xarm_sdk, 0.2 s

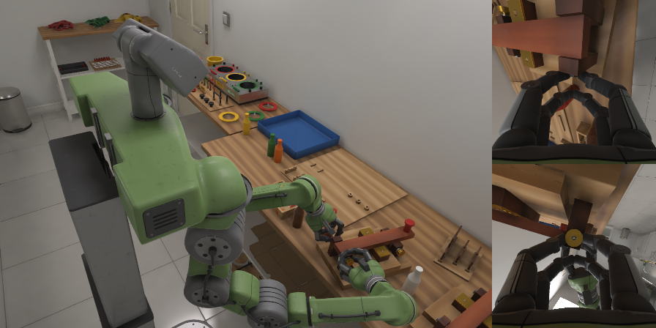R 520 -229 107, 34 85 -40, -92 22 -31, 18, tips 18 -16 146, 18 18 146, -18 5 141, -18 -5 141. L 551 -118 93, 50 -13 -86, -83 20 -51, 8, tips 18 12 146, 18 -13 146, -18 -6 146, -18 4 146. Base. Camera -140 -634 961, 44 67 -59, 85 -52 4
right.set_servo_cartesian([519.9, -229.1, 107.0, -142.6, 59.5, -70.2])
right.set_gripper_position(121)
right.move_thumb(17.9, -16.4, 146.1)
right.move_index(18.4, 17.6, 146.1)
right.move_middle(-18.4, 4.7, 141.2)
right.move_ring(-18.4, -4.7, 141.2)
left.set_servo_cartesian([550.9, -118.2, 92.7, -149.2, -0.4, -103.9])
left.set_gripper_position(55)
left.move_thumb(18.1, 11.6, 145.8)
left.move_index(18.4, -12.5, 145.8)
left.move_middle(-18.4, -6.4, 145.9)
left.move_ring(-18.4, 3.8, 145.7)
base.move(0.0, 0.0, 0.0)

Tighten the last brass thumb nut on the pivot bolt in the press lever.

right.set_servo_cartesian([520.6, -230.0, 107.9, -150.6, 61.4, -77.2])
right.set_gripper_position(24)
right.move_thumb(18.1, 16.2, 127.4)
right.move_index(18.4, -26.8, 116.5)
right.move_middle(-18.4, -25.1, 119.5)
right.move_ring(-18.4, 25.2, 119.6)
left.set_servo_cartesian([550.7, -118.3, 92.4, -149.2, -0.4, -103.9])
left.set_gripper_position(0)
left.move_thumb(18.2, -2.4, 139.3)
left.move_index(16.4, 8.5, 135.8)
left.move_middle(-18.4, 13.7, 134.8)
left.move_ring(-18.4, -16.4, 134.6)
base.move(-0.1, -0.1, 0.0)
